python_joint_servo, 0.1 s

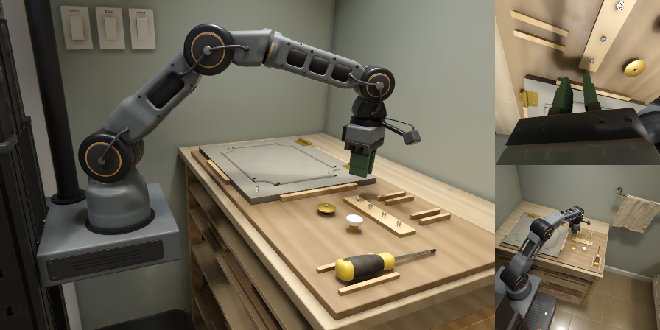R joints 23 39 68 0 74 37, 571 -218 89, 0 1 -100, -87 -50 0, 20. Torso joints 352. Base. Camera 50 -822 362, 35 87 -33, 93 -37 1
arm.servo_j([0.404, 0.675, 1.185, 0.005, 1.288, 0.641])
arm.gripper.move(0.020)
torso.move(0.352)
base.move(0.000, 0.000, 0.000)

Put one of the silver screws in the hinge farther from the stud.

arm.servo_j([0.447, 0.661, 1.235, 0.003, 1.255, 0.551])
